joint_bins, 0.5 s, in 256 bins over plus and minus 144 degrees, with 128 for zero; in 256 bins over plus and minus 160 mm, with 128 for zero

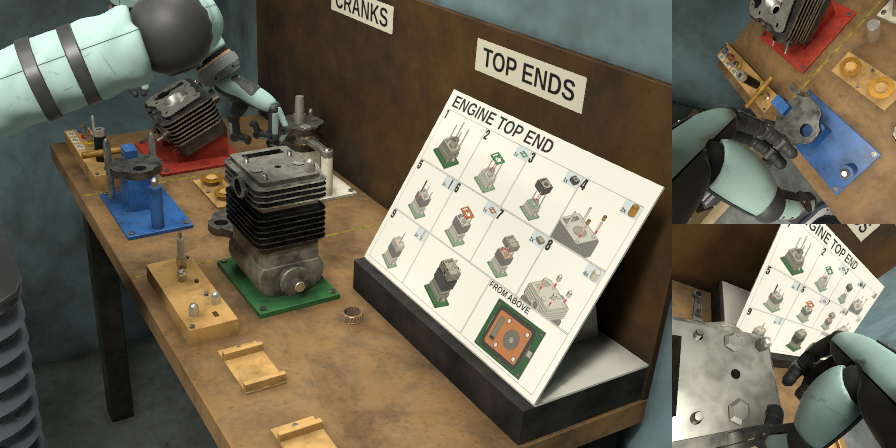R joints 111 40 -91 95 114 -116 159, 543 -82 1032, 1 0 -100, 73 -69 0, 13, tips 14 21 90, 14 57 91, 6 37 62. L joints 119 73 -104 112 -107 104 -67, 455 230 1047, -1 -42 -91, 0 -91 42, 32, tips 13 -16 105, 20 -61 105, 5 -62 105. Torso joints 238. Base. Camera 96 -1165 1477, 42 79 -44, 89 -46 2

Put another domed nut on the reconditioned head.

124 132 131 143 119 133 122 40 128 128 128 128 128 128 128 128 128 128 128 128 128 128 128 128 103 128 128 128 128 128 128 128 128 128 128 128 128 128
